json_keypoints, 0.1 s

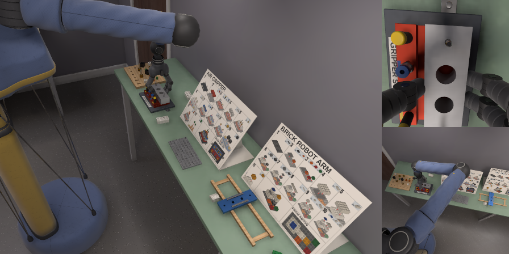R 663 -237 64, 0 -2 -100, 96 -29 1, 45, tips 0 -35 176, 15 33 178, -15 33 178. Base. Camera -207 -1364 1004, 54 54 -65, 73 -69 4
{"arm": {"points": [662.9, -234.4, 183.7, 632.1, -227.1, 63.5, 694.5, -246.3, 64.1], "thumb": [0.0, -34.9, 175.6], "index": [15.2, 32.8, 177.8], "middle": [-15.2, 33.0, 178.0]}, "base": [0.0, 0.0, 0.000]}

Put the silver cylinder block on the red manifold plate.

{"arm": {"points": [662.8, -234.3, 183.4, 640.4, -229.5, 63.2, 686.1, -243.6, 63.6], "thumb": [0.0, -30.9, 174.6], "index": [15.2, 29.9, 176.8], "middle": [-15.2, 30.0, 177.0]}}
